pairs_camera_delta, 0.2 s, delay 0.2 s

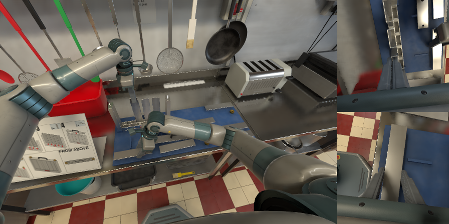R -155 210 711, -41 66 63, -19 -74 64, 41. L -180 -63 704, 1 66 76, 19 74 -64, 1. Base. Head -12 49. Camera 710, 0 -66 -75

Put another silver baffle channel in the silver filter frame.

R: position x=+45 y=-35 z=-38 rotation rx=-2.6 ry=-6.7 rz=+1.4 grip=-10 | L: position x=-1 y=+10 z=+10 rotation rx=-0.1 ry=+0.0 rz=+0.0 grip=+15 | base forward=+0 left=+0 turn_left=+0.0 | head pan=+0.1 tilt=+0.0
